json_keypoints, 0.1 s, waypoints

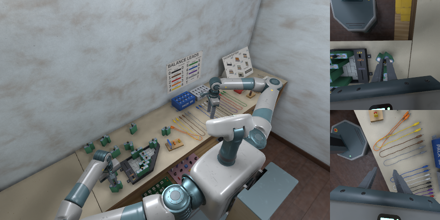R 451 -395 188, 0 0 -100, 87 -50 0, 60. L 472 385 84, 1 0 -100, -13 99 0, 11. Base. Camera -139 413 1093, 61 -43 -66, -60 -80 -5
{"right": {"points": [450.3, -394.8, 308.3, 416.0, -375.0, 188.2, 485.1, -415.0, 188.4]}, "left": {"points": [471.4, 384.9, 203.8, 470.0, 400.5, 83.8, 474.2, 370.0, 83.8]}, "base": [0.0, 0.0, 0.000]}

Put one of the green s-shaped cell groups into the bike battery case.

{"right": {"points": [450.6, -395.2, 308.2, 416.3, -375.3, 188.1, 485.4, -415.4, 188.3]}, "left": {"points": [472.4, 385.2, 233.6, 471.0, 394.8, 113.6, 473.7, 375.0, 113.6]}, "base": [0.0, -0.2, 0.000]}
